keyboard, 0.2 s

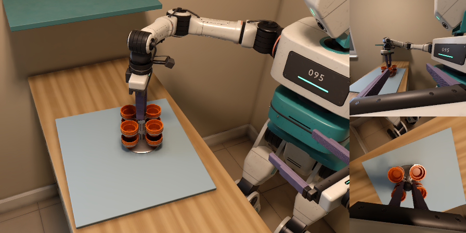R -67 765 890, 0 100 0, -14 0 -99, 28. L 331 618 613, -49 7 87, 86 -14 49, 128. Camera 901, 4 66 75, 100 -5 0

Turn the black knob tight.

R> e11 x28
